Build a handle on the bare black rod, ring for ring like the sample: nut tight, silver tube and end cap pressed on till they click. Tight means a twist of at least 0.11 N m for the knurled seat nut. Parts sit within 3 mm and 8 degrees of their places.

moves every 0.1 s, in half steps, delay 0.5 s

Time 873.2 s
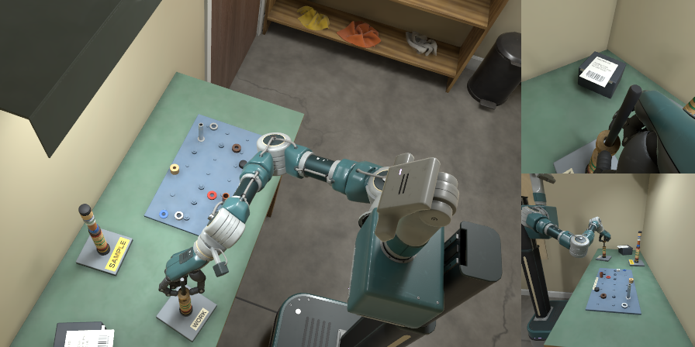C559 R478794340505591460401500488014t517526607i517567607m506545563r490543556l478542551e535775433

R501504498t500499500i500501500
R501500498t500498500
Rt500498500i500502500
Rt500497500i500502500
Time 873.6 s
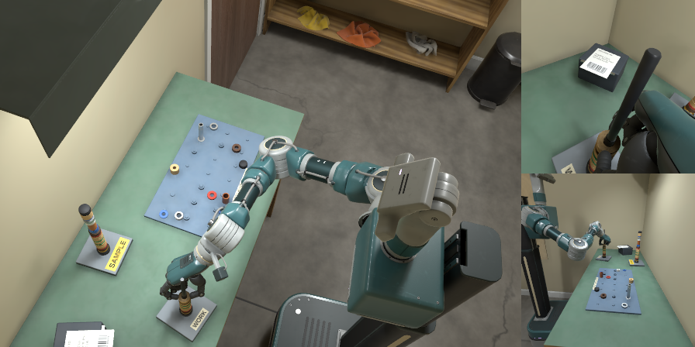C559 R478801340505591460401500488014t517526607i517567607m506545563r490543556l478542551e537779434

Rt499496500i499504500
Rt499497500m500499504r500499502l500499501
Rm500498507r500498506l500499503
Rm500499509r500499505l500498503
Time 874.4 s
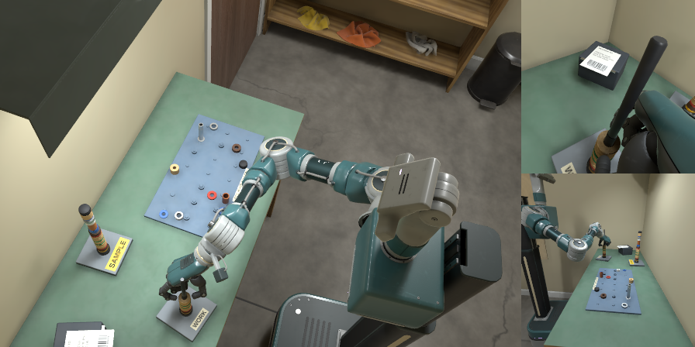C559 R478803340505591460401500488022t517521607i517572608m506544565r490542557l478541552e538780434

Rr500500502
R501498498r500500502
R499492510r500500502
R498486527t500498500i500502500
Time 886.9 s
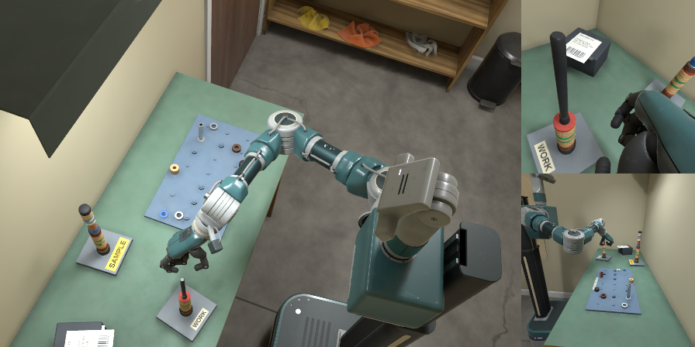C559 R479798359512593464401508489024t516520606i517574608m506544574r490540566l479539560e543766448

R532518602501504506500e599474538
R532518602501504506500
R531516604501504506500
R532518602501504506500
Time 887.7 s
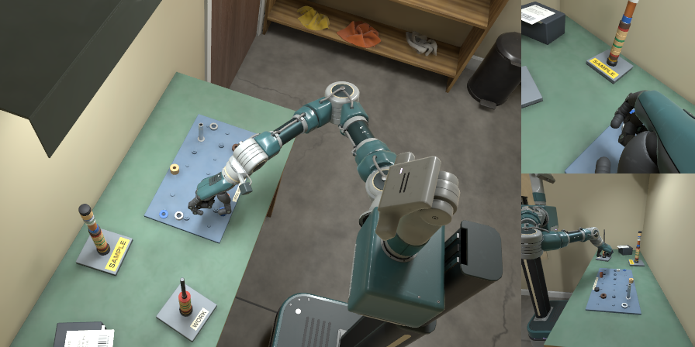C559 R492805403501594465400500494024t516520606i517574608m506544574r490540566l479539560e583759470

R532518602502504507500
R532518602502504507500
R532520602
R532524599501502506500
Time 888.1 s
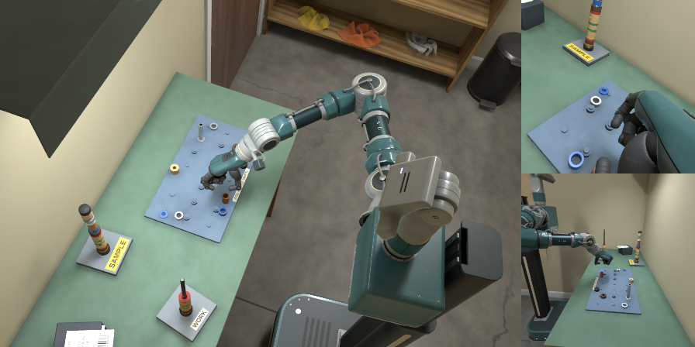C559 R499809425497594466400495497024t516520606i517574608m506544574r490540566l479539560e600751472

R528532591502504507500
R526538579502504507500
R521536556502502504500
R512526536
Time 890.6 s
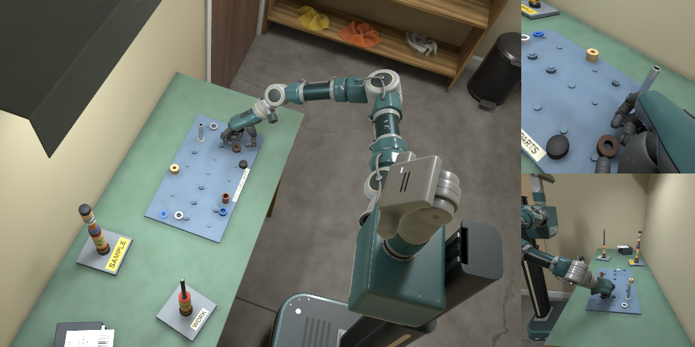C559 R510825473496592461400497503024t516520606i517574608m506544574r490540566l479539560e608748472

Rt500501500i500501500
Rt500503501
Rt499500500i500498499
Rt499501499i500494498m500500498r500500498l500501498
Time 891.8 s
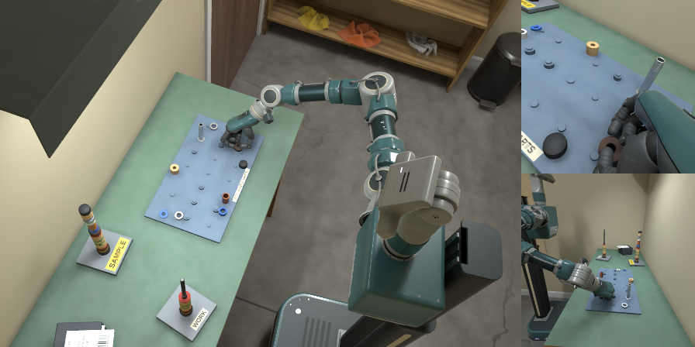C559 R509828473499591460400500503006t518531604i518561605m506544571r490540563l479539557e605751472

hold
R501498498
R503498497500502500500t500496500i500504499
R504500495500510500500t499491500i499509499
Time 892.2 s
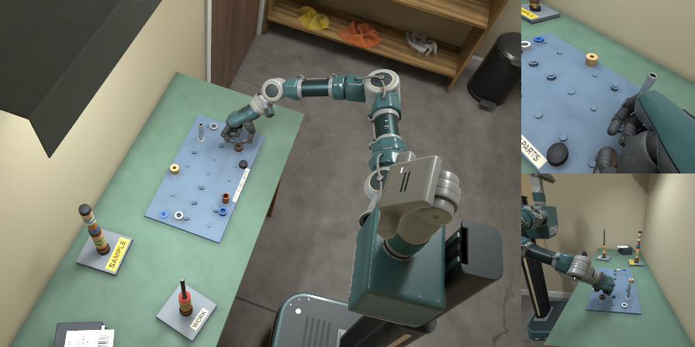C559 R509819473499591460400500502008t518530606i518563608m506543573r490540565l479539558e607748472

R505504497500520500500t499490501i499509500
R508506496500534500500
R511508496503542500500t499498500
R512508495502546501500
R511508493502542501500
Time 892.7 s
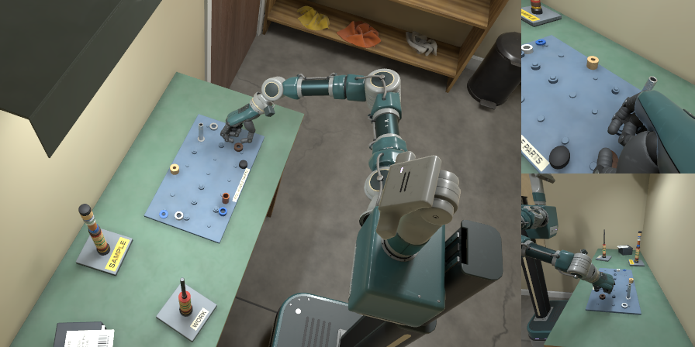C559 R509819472499591459400500503010t518529606i518565608m506543574r490540566l479539559e608748472

R508506494500534500500
R505502494499524502500
R504500495499514502500
hold
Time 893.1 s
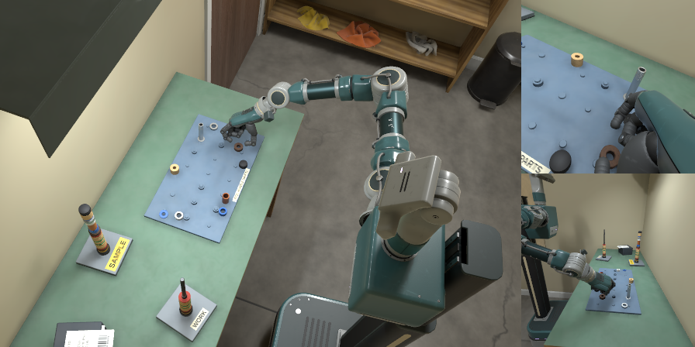C559 R510820472491592461403501524024t517519607i517574608m506544574r490540566l479539559e612744472

hold
hold
R497508503
R495518509501500498500
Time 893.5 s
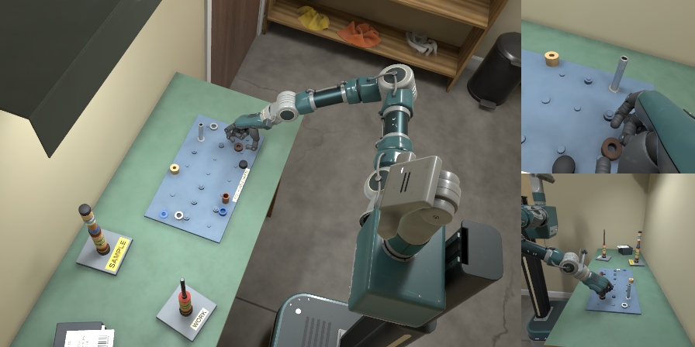C559 R511822472481591464412500547024t516520607i517574608m506544574r490540566l479539559e616741471

R494526510
R495528509t501503500i500497500
R498526506t501505500i500495500
R500520500t501505500i501495500
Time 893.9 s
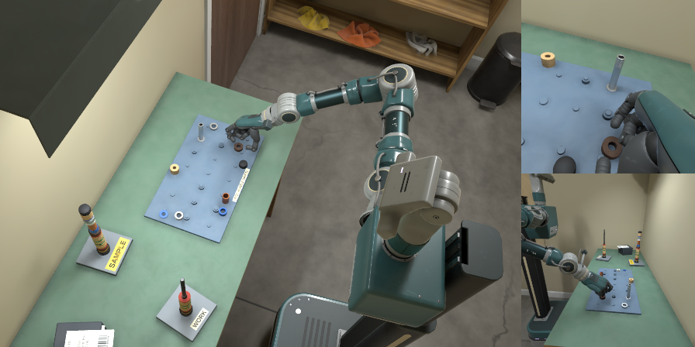C559 R511822472480591465413500550024t516520607i517574608m506544574r490540566l479539559e616741471

Ri501495500
R501502496t500502500i500495500
Ri500496500
Rt500499499i500499499
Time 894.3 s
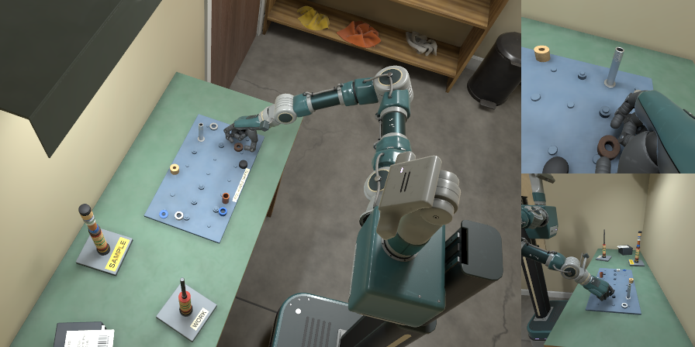C559 R510827474481592465413501549023t516520606i517573608m506544574r490540566l479539559e613744472

Rt500501499i501497498m500500498r500500498l500500499
Rt500504498i501495497m500500497r500500497l500500497
Rm500500497l501500497
Rt501506498i501494498m500500497r500500497
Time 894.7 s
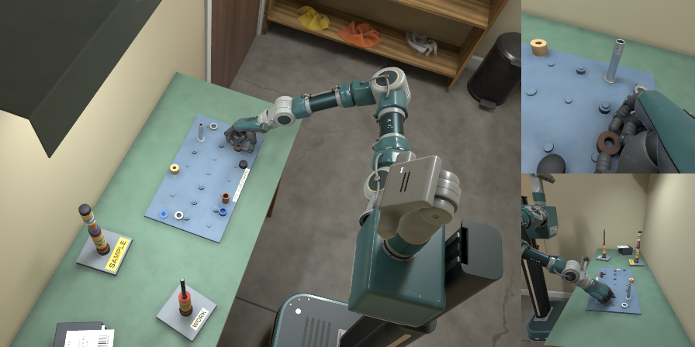C559 R510829475480592465413500550015t517525607i517567608m506544574r490540566l479539559e612745472

Ri501493498m500500497r500500497l501501498
R501488496t500505498m500500497l500500498
R501474496m500500497r500500497l500500498
R501454496500498500500m500500497l500500498
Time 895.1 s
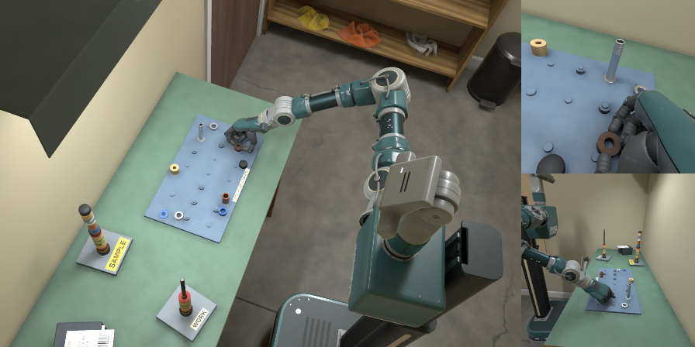C559 R510830475480592465413500550015t517525606i518566607m506544572r490540565l479539558e612745472

R499442489500494500500m500500497r499500497l500501498
R491436461500490500500
R482436428500486500500m500501498r500501498l500501498
R478442408500486500500
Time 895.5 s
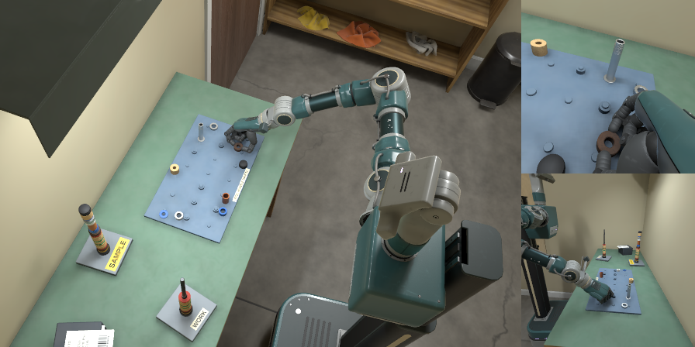C559 R510829475480592465413500550014t518526606i517566608m506544568r491540561l479540555e612745472

R476448401500486500500
R475452396499486502500m500501499r499501499l500501499
R475452396499486502500
R477450397500486500500
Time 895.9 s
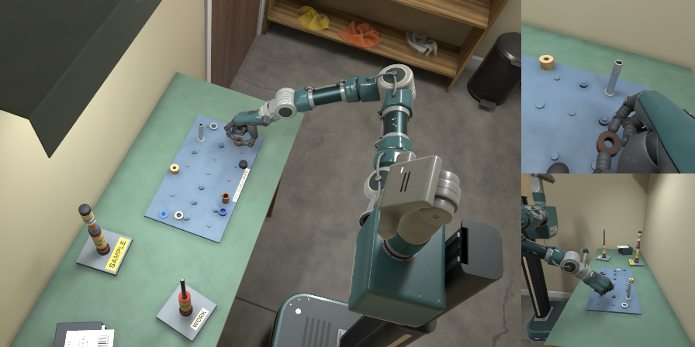C559 R509818472482592464411500546014t518526607i517566608m506544565r490540558l479540553e615741471

R477452397500486500500r500502499
R477452397500486500500
R477452397498486499500
R477450397498486499500e433526499
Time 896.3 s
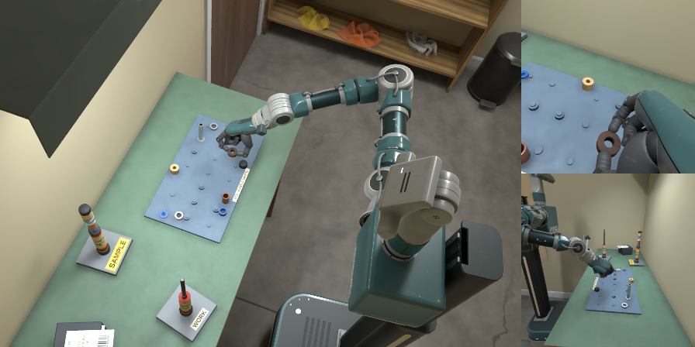C559 R504807453485592463407500537014t518526607i517566608m506545564r490541557l478541551e614742472

R477450397500486500500
R477450397500486500500
R477452397500486500500
R475452399499486502500
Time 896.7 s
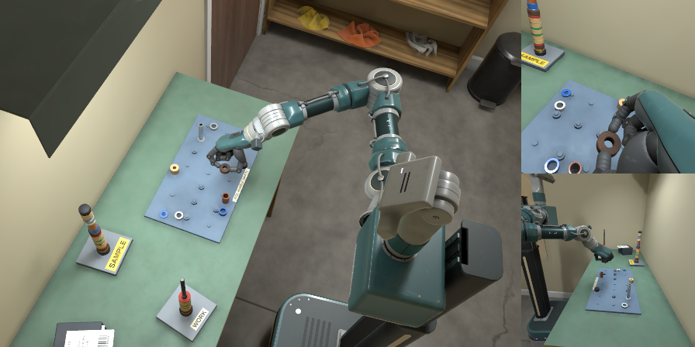C559 R498796429490592461404500526015t518526607i517566608m506546563r490543556l478542551e602750472

R477452397499486502500
R477452397500486500500e400502466
R477452397500486500500
R477452397500486500500
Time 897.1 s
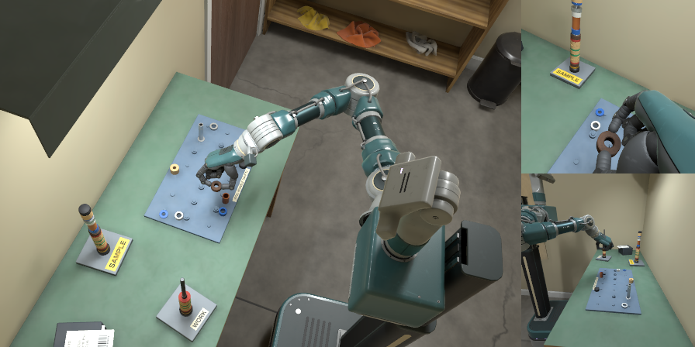C559 R494787411494592460402501518015t518526607i517566608m506546563r490543556l478542551e589754472

R477452397500486500500
R478456395500486500500
R476464394500486500500
R478474395500486503500e423482430
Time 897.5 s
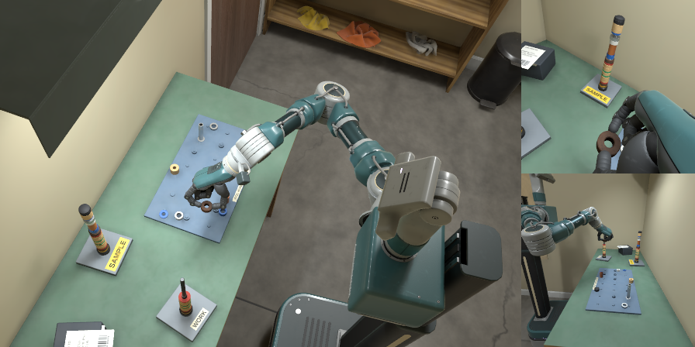C559 R488776387498591460400501507015t518526607i517566608m506546563r490543556l478542551e563757464

R479482404500488503500e436484436
R486490426499492502500e456492450
R490498450500494500500
R495500475
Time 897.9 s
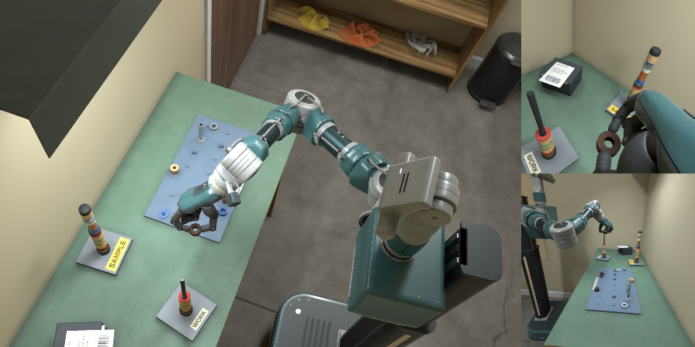C559 R483768368502591460400501498015t518526607i517566608m506546563r490543556l478542551e547755454

R501500490
hold
hold
hold
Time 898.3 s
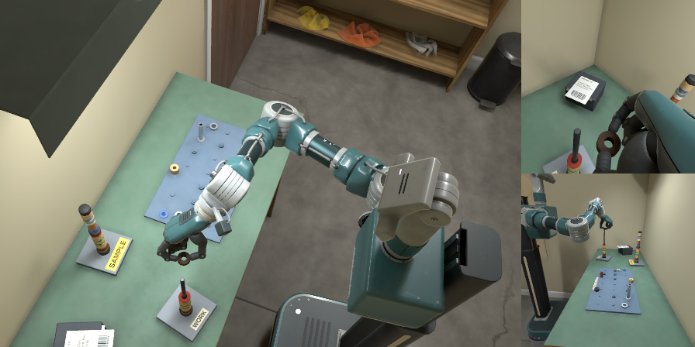C559 R478764349505592460401501489015t518526607i517566608m506546563r490543556l478542551e533752441

hold
hold
hold
R503500497
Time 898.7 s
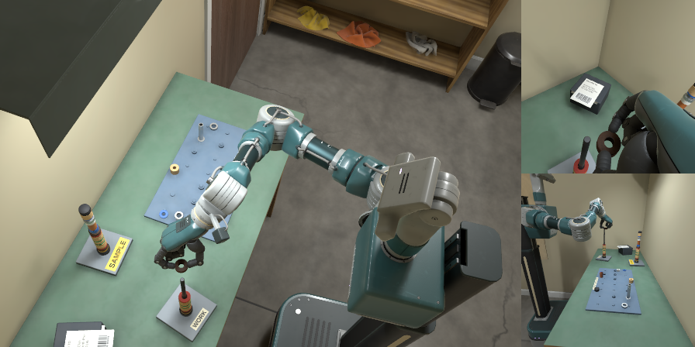C559 R477764346505592460401500488015t518526607i517566608m506546563r490543556l478542551e531752439

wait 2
R504500483
R506500468
R506502461t498505498
R504506467
R504510480
R504516493
R503524497
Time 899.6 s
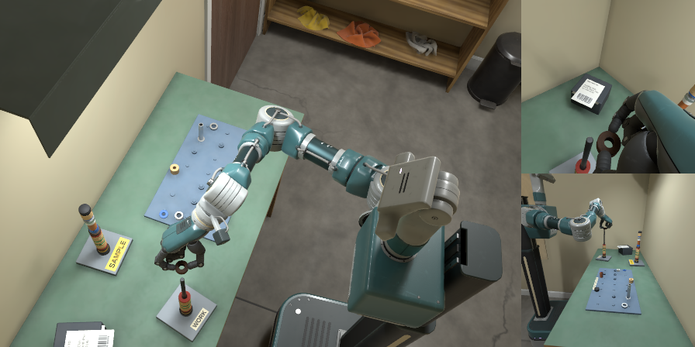C559 R478764344505591460401500487015t518526607i517566608m506546563r490543556l478542551e531752438

R503532497
R503546497
R503562497
R501574498e515538510
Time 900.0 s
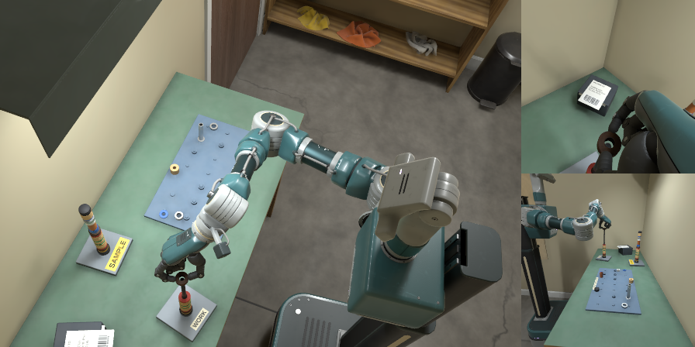C559 R478766339506592460401501488015t516526607i517566608m506546563r490543556l478542551e528752434

R503578500
R503574500
R503566497
R503550497
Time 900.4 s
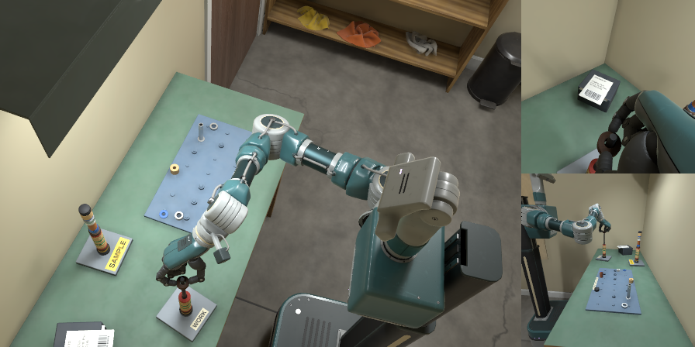C559 R478774339506592460401501488015t516526607i517566608m506546563r490543556l478542551e529756435

R501536498
R501526498
R501524498t501503499i501494498
R504514498t500501499i500498499
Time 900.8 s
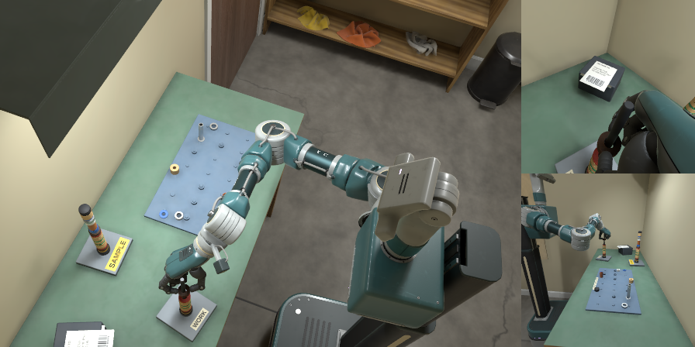C559 R478789339506591460401501488015t516526607i517566608m506546563r490543556l478542551e532765436

Rt500499500i500501500
R503502497t499498500i500501500
Rt499497501i500502500
Rt499497500i500502500
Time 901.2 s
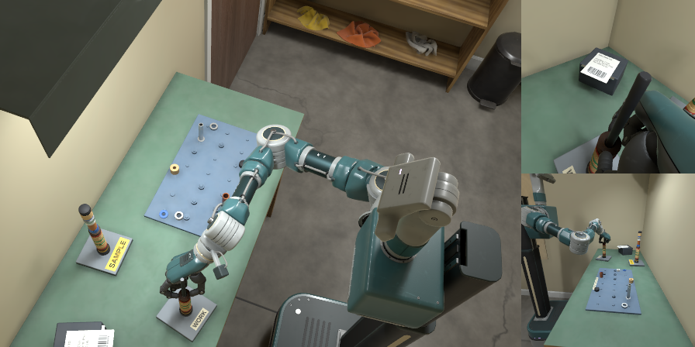C559 R478797339505592460401501488014t516527607i517567608m506546563r490543556l478542551e534770436

Rt499496500i499504500
Rt500498500m500499502r500499502l500499501
Rt501499500m500498506r500498504l500499504
Rm500498507r500497505l501498506
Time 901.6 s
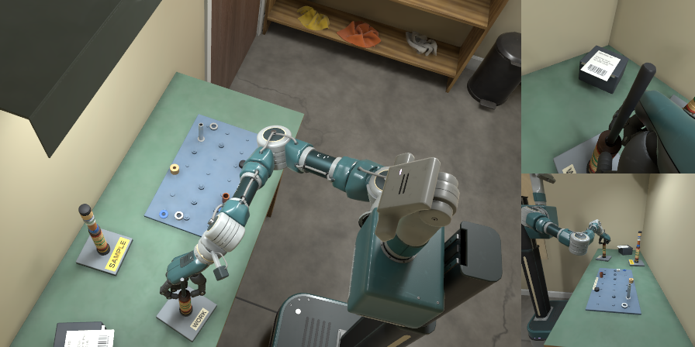C559 R478798339505592460401501488017t516525606i517568608m506546563r490543556l478542551e534771436

Rm500499507r500499506l500500504
Ri500500499m500500505l500500503
Rm500500504r500501503l500500502
Rr500500502
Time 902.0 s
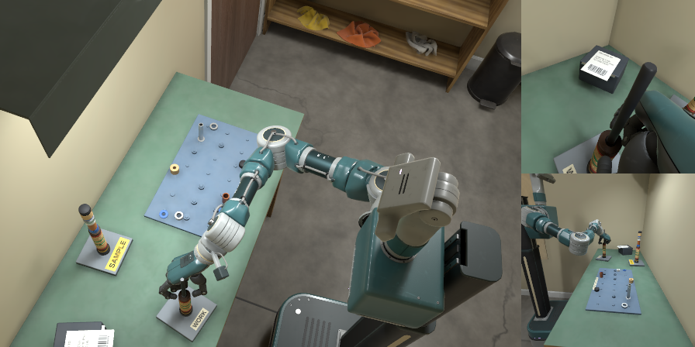C559 R478798339505592460401501488022t515521607i517572608m506545564r490543557l478541551e534771436

R501500498r500500502l500500501
Rl501500501
R501494508r500499501
R499490520
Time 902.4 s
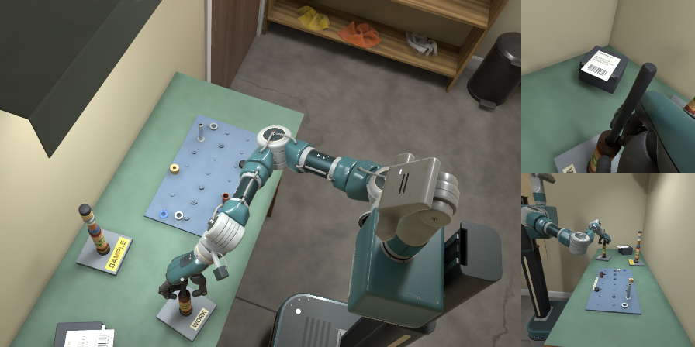C559 R478798339505592460401501488021t516521607i517572608m506543573r490541563l478540557e534771436

R496484533l500499501
R495484537
R496486536e517482530
R498490527
R498494514
